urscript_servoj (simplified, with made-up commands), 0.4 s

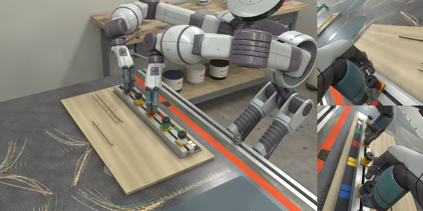R joints 144 63 -101 109 118 -57 -34, 690 -208 92, 2 2 -100, 28 96 3, 37, tips 21 29 153, 34 87 155, 9 87 154. L joints 152 20 -108 108 88 -106 144, 691 14 90, 1 2 -100, -48 -88 -2, 37, tips 21 -29 153, 34 -87 154, 9 -86 154. Torso joints 268. Base. Camera 1296 1041 806, -45 -73 -52, -85 52 1
right: servoj([2.5186, 1.0981, -1.7697, 1.9108, 2.0668, -1.0023, -0.5859])
right: rq_move(175)
right: set_thumb([0.021, 0.029, 0.153])
right: set_index([0.034, 0.087, 0.155])
right: set_middle([0.009, 0.087, 0.154])
left: servoj([2.6473, 0.3419, -1.8776, 1.8900, 1.5341, -1.8578, 2.5062])
left: rq_move(176)
left: set_thumb([0.021, -0.029, 0.153])
left: set_index([0.034, -0.087, 0.154])
left: set_middle([0.009, -0.086, 0.154])
set_torso([0.268])
set_base([0.000, 0.000, 0.0000])

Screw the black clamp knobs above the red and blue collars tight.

right: servoj([2.4353, 0.9901, -1.6906, 1.7339, 2.3028, -1.2903, -1.1270])
right: rq_move(200)
right: set_thumb([0.021, 0.034, 0.153])
right: set_index([0.034, 0.078, 0.155])
right: set_middle([0.009, 0.080, 0.154])
left: servoj([2.7361, 0.2126, -2.0341, 1.6968, 1.9018, -1.8719, 2.8886])
left: rq_move(199)
left: set_thumb([0.021, -0.031, 0.153])
left: set_index([0.034, -0.079, 0.155])
left: set_middle([0.009, -0.078, 0.154])
